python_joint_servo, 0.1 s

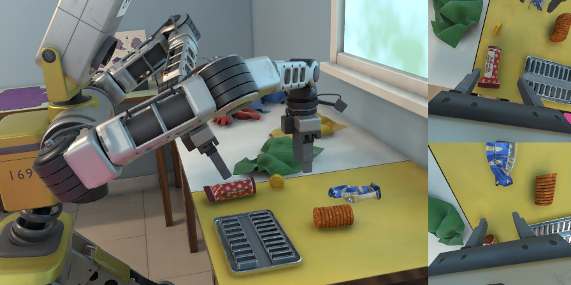R joints 114 6 -118 64 -57 80 50, 527 -35 98, 0 0 -100, -2 -100 0, 55. L joints 121 14 -103 126 88 -78 113, 343 7 97, 43 1 -90, 3 -100 0, 81. Torso joints 238. Base. Camera 194 -941 514, 13 93 -35, 98 -17 -7
right.servo_j([1.995, 0.107, -2.067, 1.111, -0.988, 1.399, 0.867])
right.gripper.move(0.055)
left.servo_j([2.116, 0.238, -1.796, 2.191, 1.541, -1.357, 1.975])
left.gripper.move(0.081)
torso.move(0.238)
base.move(0.000, 0.000, 0.000)

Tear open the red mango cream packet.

right.servo_j([2.004, 0.091, -2.016, 1.219, -0.889, 1.476, 0.935])
left.servo_j([2.108, 0.253, -1.774, 2.272, 1.616, -1.368, 2.063])
